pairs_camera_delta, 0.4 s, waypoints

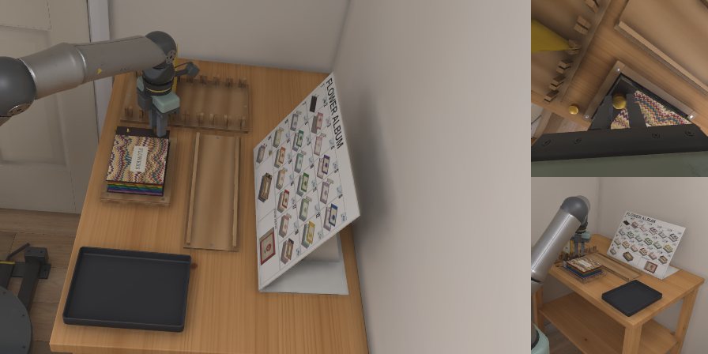R -256 -118 1487, -13 68 72, 62 62 -48, 21. Camera 1093, 13 -68 -72

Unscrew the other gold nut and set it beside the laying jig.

position x=+1 y=-5 z=-6 rotation rx=+0.0 ry=+0.2 rz=+0.2 grip=-21
